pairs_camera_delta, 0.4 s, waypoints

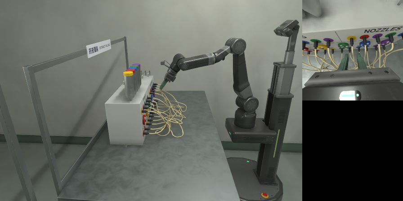R 73 -95 1462, -52 76 38, 13 -37 92, 26. Base. Camera 686, -5 -93 -36

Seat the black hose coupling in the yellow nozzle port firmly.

position x=-35 y=+33 z=+18 rotation rx=-0.2 ry=-0.1 rz=+0.1 | base forward=+0 left=+0 turn_left=+0.0
